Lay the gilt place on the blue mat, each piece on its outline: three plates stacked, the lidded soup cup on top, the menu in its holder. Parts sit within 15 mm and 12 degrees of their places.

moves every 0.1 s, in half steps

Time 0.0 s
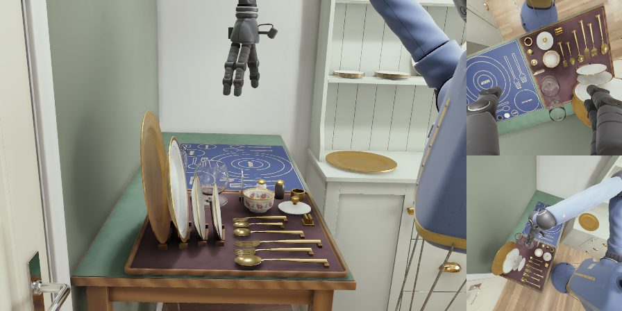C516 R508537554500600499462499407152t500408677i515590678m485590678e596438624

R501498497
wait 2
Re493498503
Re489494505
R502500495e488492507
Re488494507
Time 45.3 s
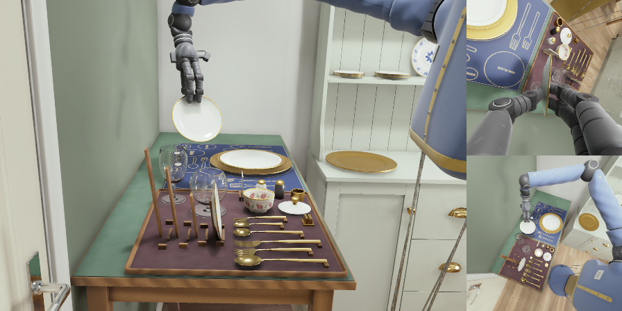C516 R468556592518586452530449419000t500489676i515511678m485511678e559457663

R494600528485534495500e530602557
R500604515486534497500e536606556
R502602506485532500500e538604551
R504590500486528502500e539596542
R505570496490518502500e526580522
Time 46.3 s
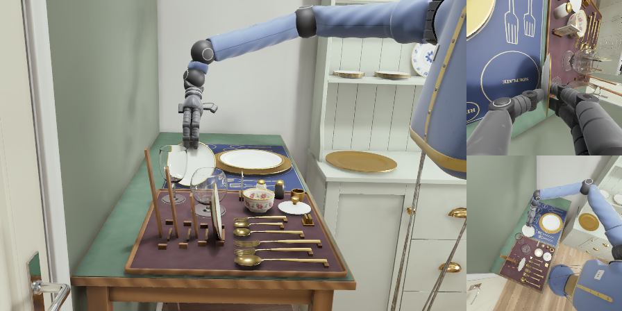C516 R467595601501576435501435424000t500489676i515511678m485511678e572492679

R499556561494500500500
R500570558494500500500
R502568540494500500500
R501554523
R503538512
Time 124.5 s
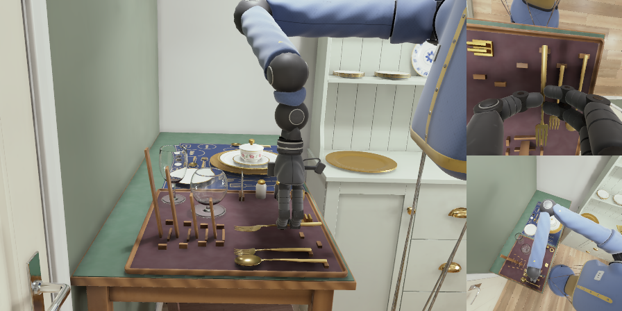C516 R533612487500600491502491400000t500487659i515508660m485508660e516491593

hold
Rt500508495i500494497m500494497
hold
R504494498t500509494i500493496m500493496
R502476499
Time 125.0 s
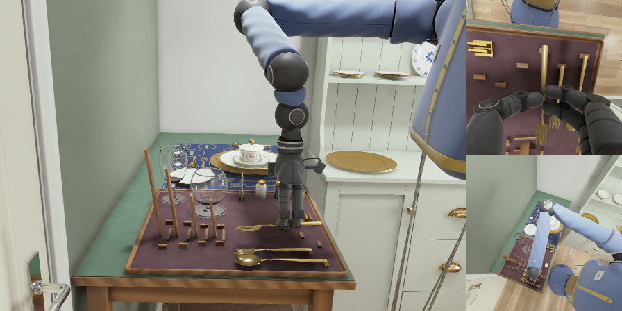C516 R534611487500600491502491400000t500487659i515508660m485508660e516491593

R500452504
R499428520t500511493i500492495m500492495e508444536
R499414539e516432554
R496420564e525438576
R492436586t500512492i500491495m500491494e535452600
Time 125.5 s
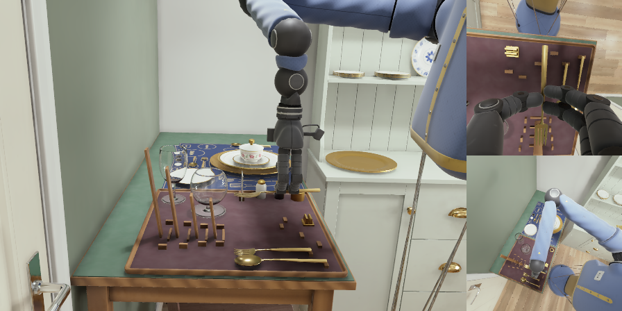C516 R533592498500600491502491400000t500487659i515508660m485508660e520477604

R490456597500500500500e542470612
R491472603e548480616
R491484603e551490609
R491494603e556498609
R491500605e561502607
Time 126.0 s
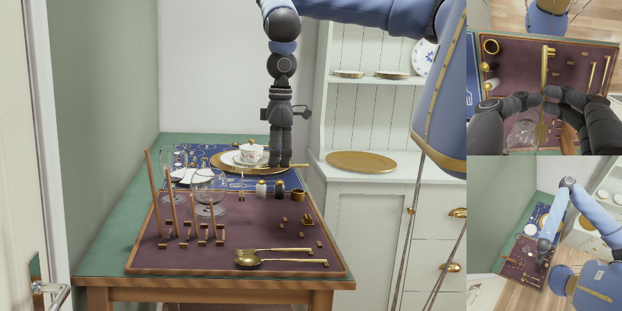C516 R530587527500600491502491400000t500487659i515508660m485508660e533471634

R491504605504500500500e560498594
R492506607509500501500e557488580
R491504605511500500500e555462564
R491504603511502500500e554460558
R489504604511502500500e556478561
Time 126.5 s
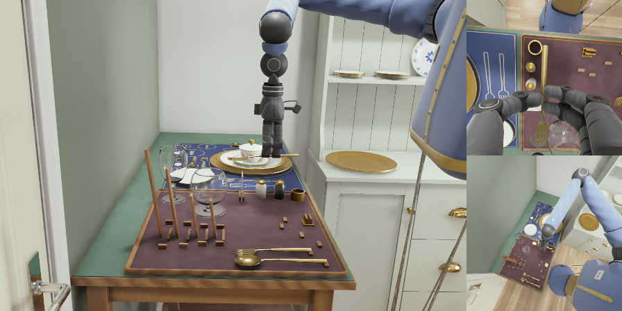C516 R528589557500600497501497400000t500487659i515508660m485508660e549465655

R491508605511502500500e555498560
R492514607511502500500e553508556
R492522601512502502500e549512551
R489530600512502502500e544518543
R491542593513500501500e535524538
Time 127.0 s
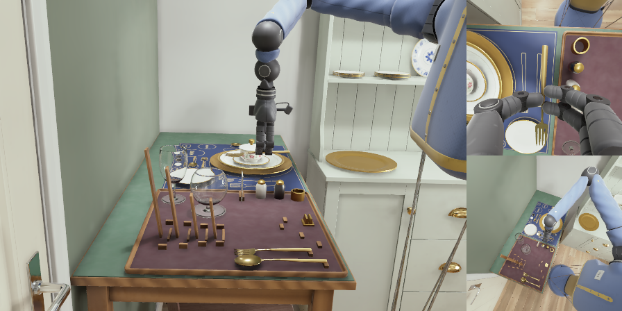C516 R525596586500600506499506400000t500487659i515508660m485508660e563467669

R493554583512500502500e527532530
R496574569511502500500e511544517
R497586551511502500500e496552506
R496584528510500502500e485552495
R499574509507500501500e481548491
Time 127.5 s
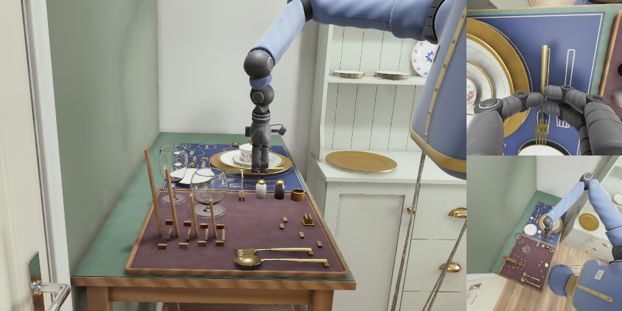C516 R524617602500599515499515401000t500487659i515508660m485508660e565477672

R502552499e490546496
R503528497e502536506
R503512497e508524510
R503500497501500502500
hold
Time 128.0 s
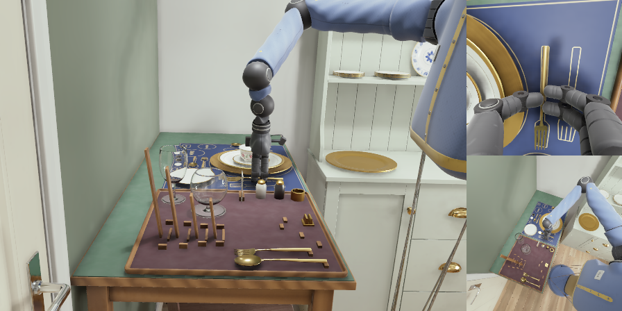C516 R524623602500599516499516401000t500487659i515509660m485508660e563485672

Rt500513491i500490495m500490495
hold
hold
Rt500507496i500495498m500495498
R501498497500498500500t500500499i500500499m500500499
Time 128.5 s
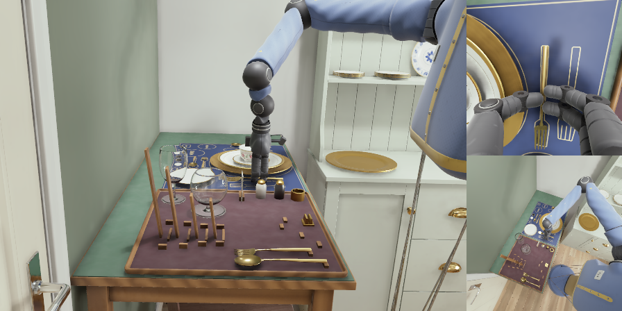C516 R524623602500599516499516401000t500487659i515508661m485508660e563485672

R501496497t500498500i500502500m500502500
R501492497t500497500i500503500m500503500
R501476497t500496500i500505500m500505500
R501456493500502500500t500491500i500511500m500512500
R504434472498502501500t500493500m500510500
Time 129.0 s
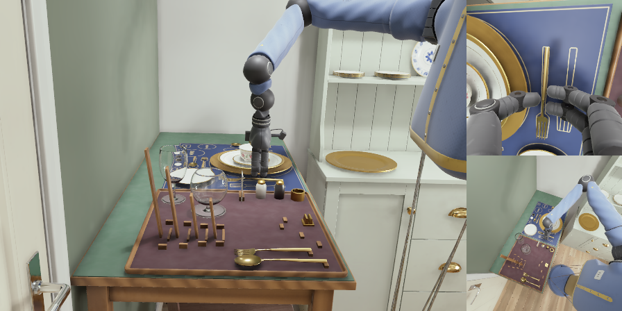C516 R524617601500599515499515401013t500480659i515516661m485515660e564482672

R506424448496500500500e494460490
R504434425t500499499e471464471
R505454407497500499500e452472453
R506472394495500498500e439456432
R507484391i500500499e435462425
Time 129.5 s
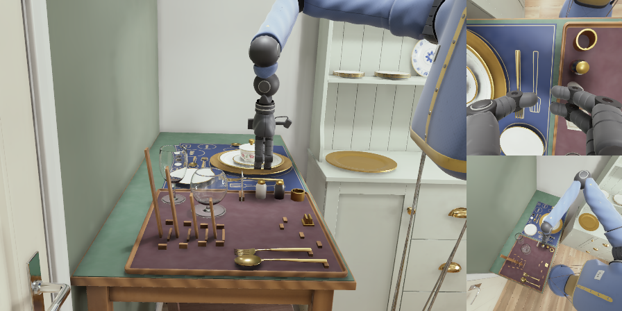C516 R525604578500599511499511401020t500478658i515521661m485520660e554471661

R507492391496500500500e440488427
R510500392494500500500e447510435
R509504395494498500500e449516434
R508504393494498500500e449518430
R507506391493500499500e452520427
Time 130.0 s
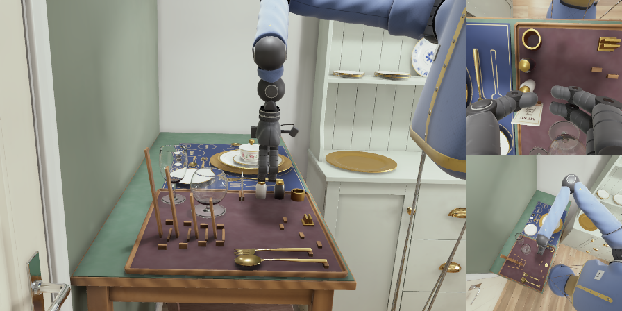C516 R526605549499600507500507400020t500478658i515520660m485520660e537471640

R506506389
R507504391494498500500
R507506391494498500500
R508506393494500500500e465520419
R507506391494500500500e467518420
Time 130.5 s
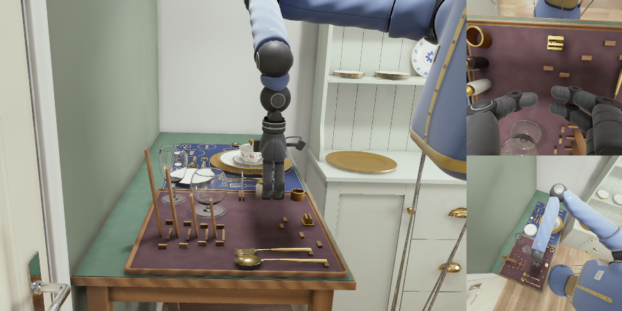C516 R527607519500600502500502400020t500478658i515520660m485520660e524476616

R508506393494498500500e471520419
R508508393
R508508393494500500500
R506512394494500500500
R507516396494500500500e483528423
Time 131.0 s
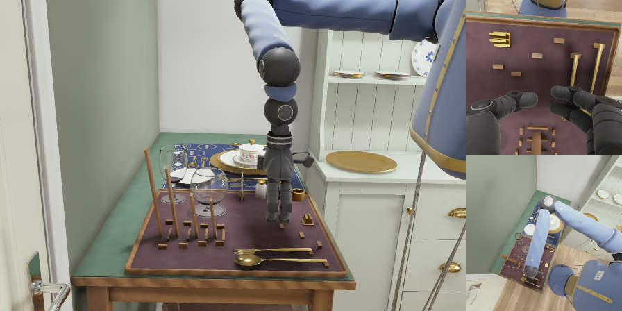C516 R528610491500600498501498400020t500478658i515520660m485520660e516482592

R507518402e486526424
R506520424496500502500e492528443
R505522450e496526463
R503514477
R501502493498498501500
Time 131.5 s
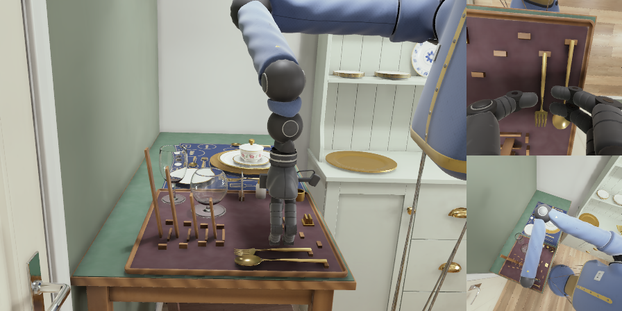C516 R528615476500600496501496400020t500478658i515520660m485520660e514488577

hold
hold
hold
hold
R504516498t500504501i500496501m500496500
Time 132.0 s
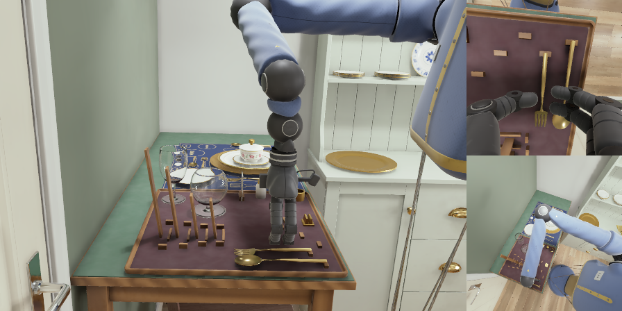C516 R528616476500600496502496400020t500478658i515520660m485520660e514488577

R506530500t500505501m500495500
R506534500t500505500i500495500m500495500
R502528499t500504500i500494500m500495500
R502518499t500504500i500494500m500495500
R501508497i500495500m500495500
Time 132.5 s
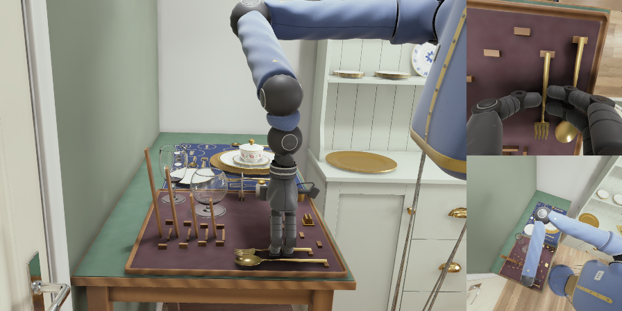C516 R529623477500600496502496400006t500485659i515513661m485513660e514494577

Rt500504500i500494500m500495500
Rt500504500i500495500m500495500
Rt500504500m500496500
Rt500502498i500498498m500499499
Rt500502497i500497497m500499498
hold
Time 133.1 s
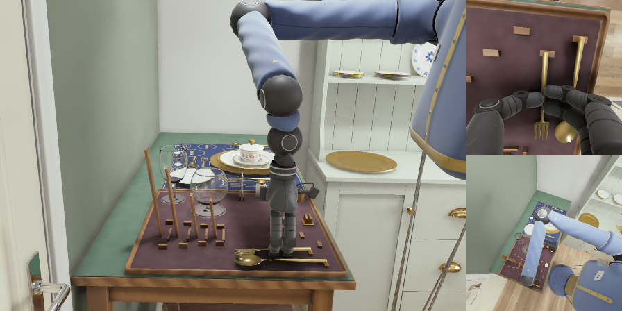C516 R528623476500600496501496400000t500487659i515509660m485509660e514494577

Rt500504498i500496499m500497499
Ri500496499
hold
R504500498t500506497i500496498m500496498
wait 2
R501490497t500507496i500494497m500495497
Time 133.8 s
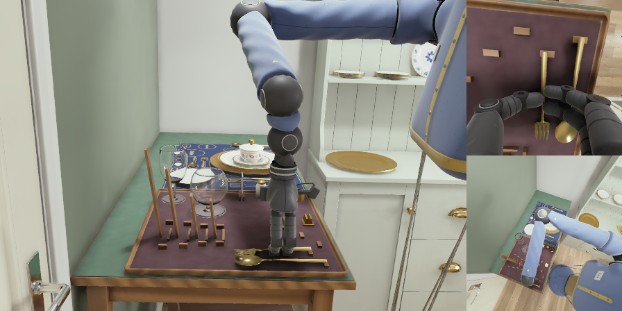C516 R529623477500600496502496400000t500487659i515509660m485508660e514494577

R501476497
R501460497e499472507
R502454499t500508495i500493497m500493496
R502458499
R503470497t500509494
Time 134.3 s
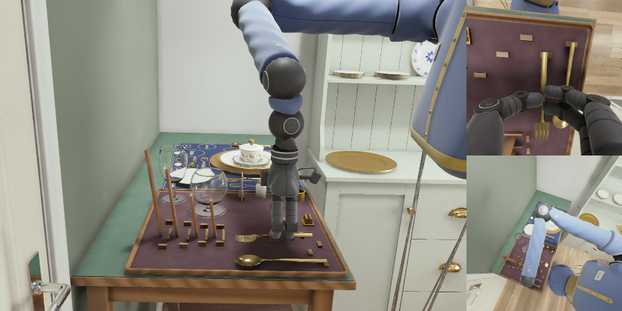C516 R529613477500600496502496400000t500487659i515509660m485508660e514488578

R501482497
Rt500510494i500492496m500492496
hold
Rt500511493i500491495m500491495
hold
Rt500512492i500490495m500491494
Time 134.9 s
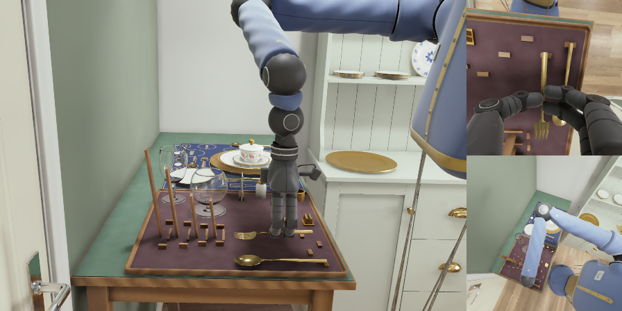C516 R529612477500600496501496400000t500487659i515508660m485508661e514486578

R503494497
R502478499
R501458508e503466514
R500440530
R501430554
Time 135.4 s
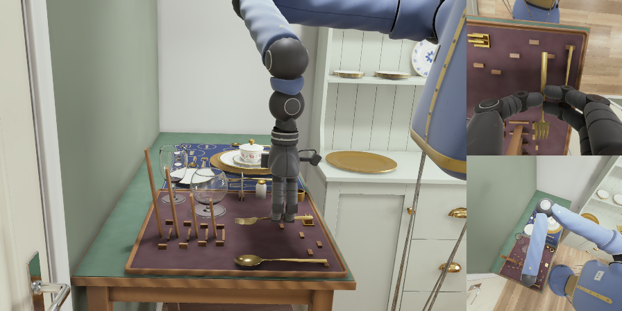C516 R528602481500600496501496400000t500487659i515508660m485508661e515480582

R500436578502502499500
R499454591
R497470598e527470603
R496480601
R498486600
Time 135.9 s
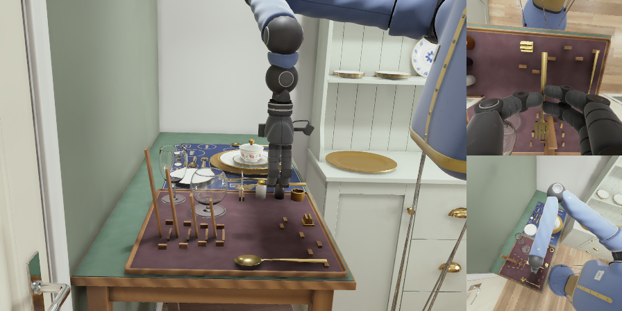C516 R528593507500600496501496400000t500487659i515508660m485508661e522470608

R498492600504500500500
R497496603e542488597
R496498601502502499500e549492597
R499498602502502499500e554498605
R499498602e557498596
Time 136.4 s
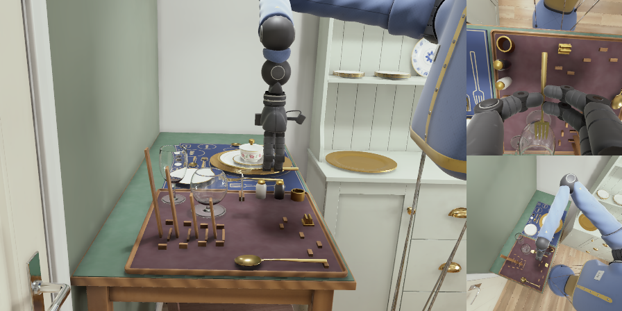C516 R527592536500600497500497400000t500487659i515508660m485508661e534468635

R498498600
R496498601
R498504600
R498508600504502500500e567506583
R497516598e565508573
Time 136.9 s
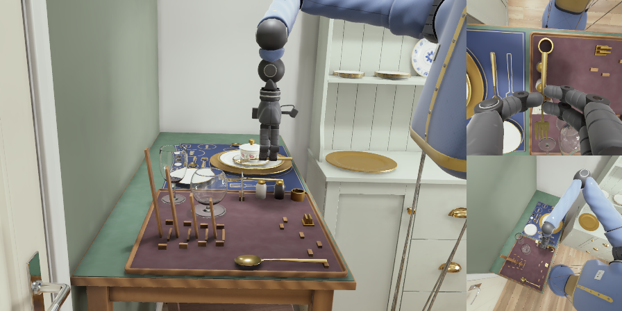C516 R527594565500600498499498400000t500487659i515508660m485508661e553469660

R497526597e568516571
R499540591e566530566
R499554582e554538553
R501570565
R500582548
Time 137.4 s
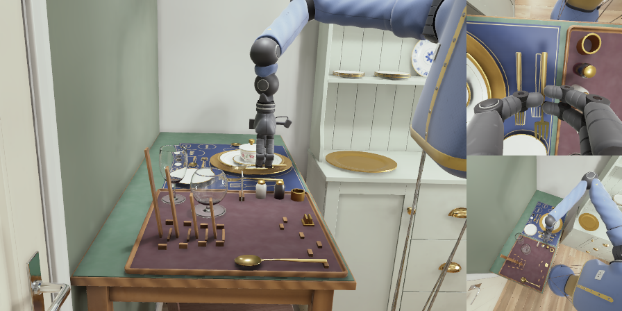C516 R526609587500600499499499400000t500487659i515508660m485508661e568477675

R502580525503500501500
R501568508e496542500
R501544497e494528496
R503524497e500520500
R504508498e503508503
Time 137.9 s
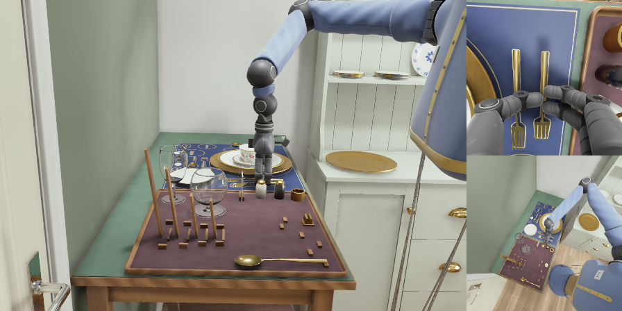C516 R526623590500600500499500400000t500487659i515508661m485508660e567487675

Re503500503
R501498497
hold
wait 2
Rt500510494i500493496m500493496
Rt500503498i500497499m500497499
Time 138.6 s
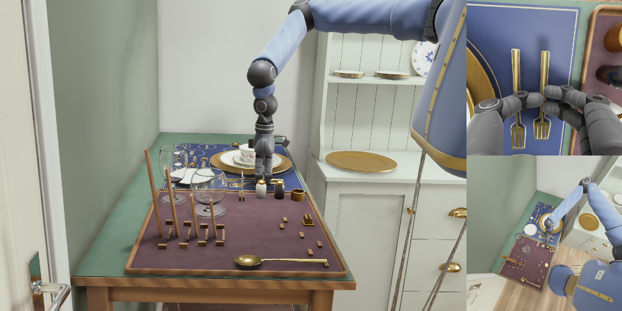C516 R526623590500600500499500400000t500487659i515508661m485508660e567486675

Rt500499500i500501500m500501500
R501492497t500498500i500502500m500502500
R501476497t500496500i500504500m500504500
R503456492t500494500i500508500m500508500
R504436472t500492500i500511500m500511500
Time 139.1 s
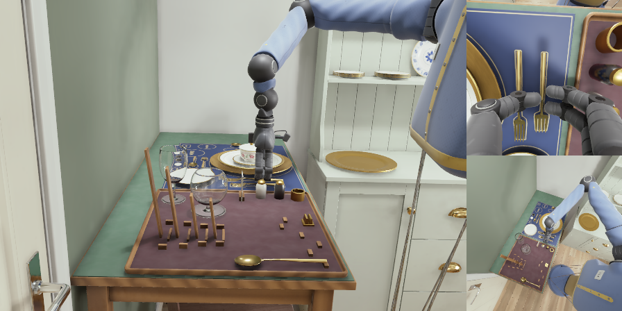C516 R526617589499600500499500400009t500482659i515513661m485513660e568484675

R505426448
R505436422t500497500e457466459
R506456404e439476441
R506474394t500500499e430488429
R506488394i500500499e429496423
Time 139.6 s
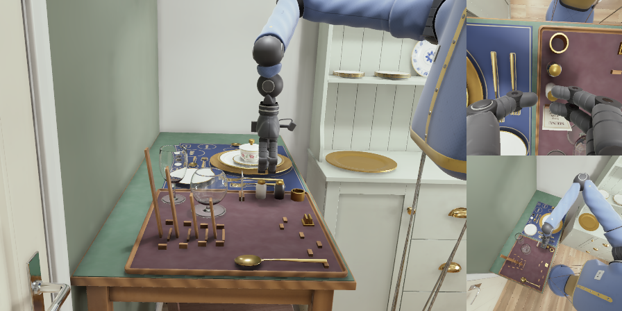C516 R527605566499600500499500400020t500478659i515521661m485520660e554476662

R508498393e429508417
R508502393e433514415
R509506395e437512416
R510510394500498500500
R508508393
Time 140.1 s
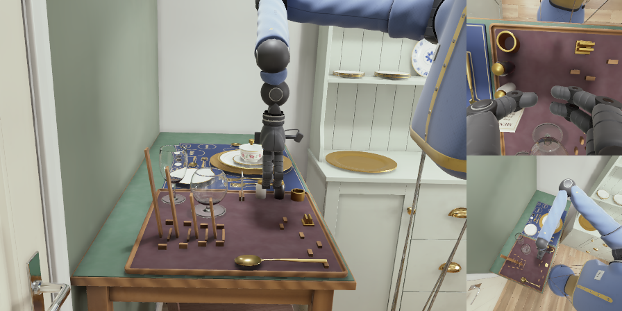C516 R528607537500600501500501400020t500478658i515520660m485520660e534478637

R509510390
R507510391e454520404
R508510393e458514405
R508510393
R508508393
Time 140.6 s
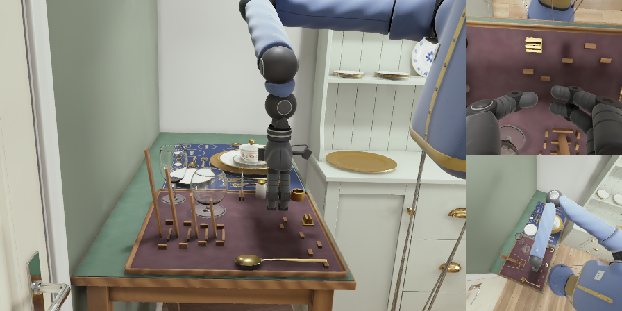C516 R529610508500600501500501400020t500478658i515520660m485520660e520482608

R509510395498498501500
R508508393e478518405
R508510393e482518399
R507510396e488518397
R507510396e491518404
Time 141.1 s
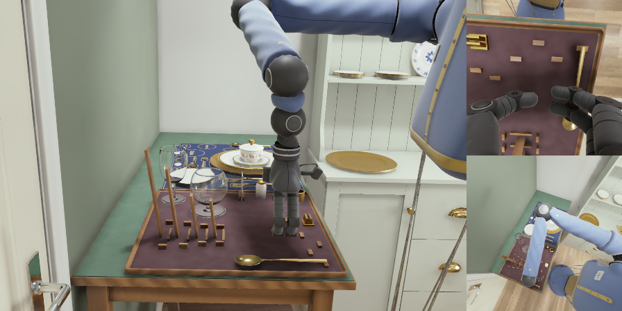C516 R530613479500600500501500400020t500478658i515520660m485520660e514488579

R506508400
R508506419
R507504443
R503502471
hold
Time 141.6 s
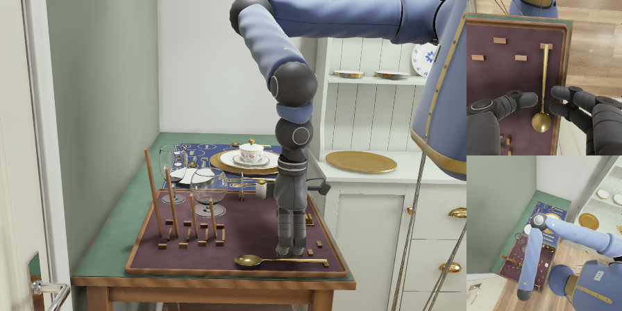C516 R531615463500600500501500400020t500478658i515520660m485520660e513491562

hold
hold
hold
hold
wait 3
R503500501
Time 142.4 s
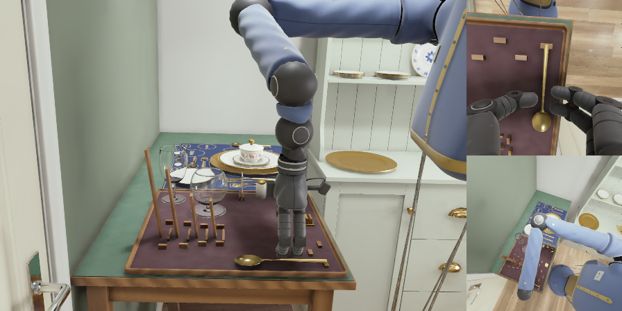C516 R531615464500600500501500400020t500478658i515520660m485520660e513491562

hold
R502498499
hold
R501500497t500504500i500496500m500495499
R501514497t500505500i500495500
R502526499m500495499
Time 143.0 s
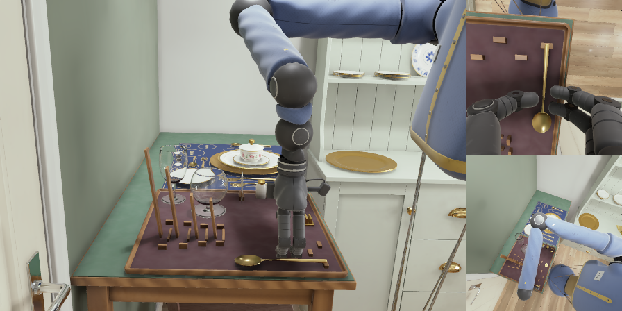C516 R531617464500600500501500400015t500481658i515518660m485517660e513492562

R502530499502498499500t500504500i500495500m500495500
R502526499t500503500i500495500m500496500
R504518498t500503500i500495500m500496500
R504508498t500504500i500495500m500495500
Rt500504500i500495500
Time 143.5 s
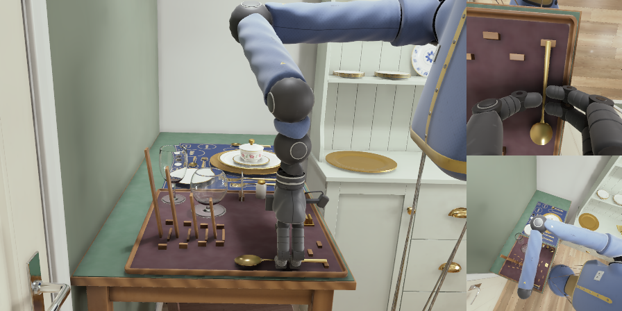C516 R531623464500600501502501400003t500485659i515511660m485511660e513497561

Rt500504500i500495500m500495500
Rt500504500i500497500
Rt500501499i500499499m500499500
Rt500502498i500498498m500499499
Rt500503498i500496498m500497499
